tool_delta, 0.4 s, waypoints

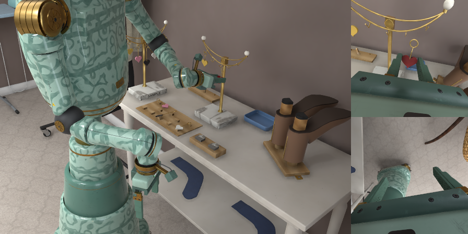R -69 781 872, 0 100 0, -33 0 -94, 110. L 199 631 1472, 76 25 60, 62 -1 -78, 36. Base. Camera 881, 1 49 87, 100 -2 0

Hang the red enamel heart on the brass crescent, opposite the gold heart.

R500500500 L532531535502527502490 B500500500
